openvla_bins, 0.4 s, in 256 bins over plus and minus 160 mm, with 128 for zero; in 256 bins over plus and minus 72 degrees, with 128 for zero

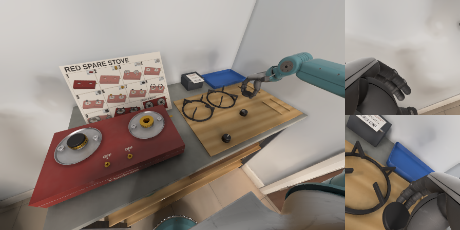R 406 -120 623, 0 69 72, -15 -71 69, 47, tips 15 15 124, 24 77 125, 6 78 125. L -651 100 278, 0 69 72, 65 55 -53, 22, tips 15 -28 124, 23 -65 125, 7 -65 125. Base. Head -23 46. Camera 1276, 0 -70 -72

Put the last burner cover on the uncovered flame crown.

64 125 88 128 128 128 86 128 128 128 128 128 128 128 128 128 128 128 128 128 128 128 60 128 128 128 128 128 128 128 128 128 128 128 128 128 128
